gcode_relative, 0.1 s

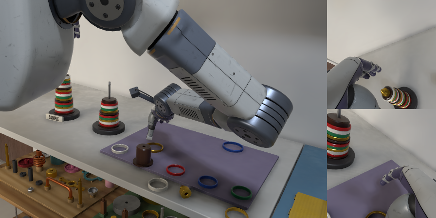R 522 -220 57, 15 28 -95, 98 4 17, 87, tips 15 11 110, 21 94 125, 4 131 118, -15 128 112, -33 115 94. L 640 109 338, 0 0 -100, -100 0 0, 96, tips 15 12 123, 21 -106 124, 4 -106 125, -13 -107 122, -28 -104 102. Base. Camera -427 -375 468, 94 11 -32, 14 -99 7

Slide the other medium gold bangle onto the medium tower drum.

T1 G91 G1 X-5.5 Y-5.8 Z-3.2 A0.2 B-0.1 C0.0 S86.9
